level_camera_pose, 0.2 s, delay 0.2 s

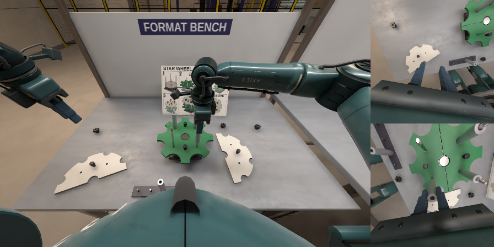R 52 341 319, 1 100 0, 0 0 100, 21. L -328 234 264, 6 99 13, 91 -1 -42, 35. Base. Head 0 45. Camera 544, 0 71 71, 100 0 0
R513585330501600500500500600021 L418559316506599513591499458035 B500500500 E500500

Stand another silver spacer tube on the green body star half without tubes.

R513595330500600500500500600000 E500499
